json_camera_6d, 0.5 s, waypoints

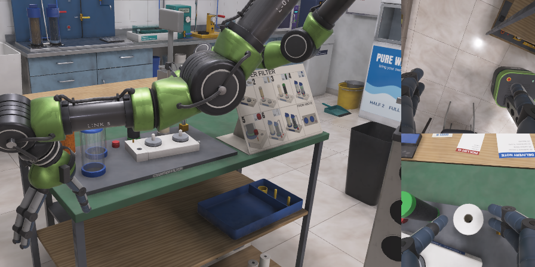R -135 -122 1530, -49 58 65, 65 -25 72, 60, tips 0 -39 145, 12 38 146, -12 38 146. L -285 173 803, -8 93 36, 58 -25 77, 126, tips 0 75 145, 12 -74 147, -12 -74 147. Base. Camera 605, 4 -93 -37
{"right": {"position": [-0.135, -0.122, 1.530], "rotation": [-0.585, -0.770, 0.255, 0.648, -0.255, 0.717], "gripper": 0.060, "thumb": [0.000, -0.039, 0.145], "index": [0.012, 0.038, 0.146], "middle": [-0.012, 0.038, 0.146]}, "left": {"position": [-0.285, 0.173, 0.803], "rotation": [-0.811, -0.272, 0.518, 0.580, -0.252, 0.775], "gripper": 0.126, "thumb": [0.000, 0.075, 0.145], "index": [0.012, -0.074, 0.147], "middle": [-0.012, -0.074, 0.147]}, "base": [0.000, 0.000, 0.000]}

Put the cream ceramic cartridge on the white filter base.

{"right": {"position": [-0.136, -0.095, 1.540], "rotation": [-0.584, -0.767, 0.268, 0.655, -0.249, 0.714], "gripper": 0.060, "thumb": [0.000, -0.039, 0.145], "index": [0.012, 0.038, 0.146], "middle": [-0.012, 0.038, 0.146]}, "left": {"position": [-0.284, 0.173, 0.803], "rotation": [-0.810, -0.273, 0.518, 0.580, -0.251, 0.775], "gripper": 0.126, "thumb": [0.000, 0.075, 0.145], "index": [0.012, -0.074, 0.147], "middle": [-0.012, -0.074, 0.147]}, "base": [0.000, 0.000, 0.000]}
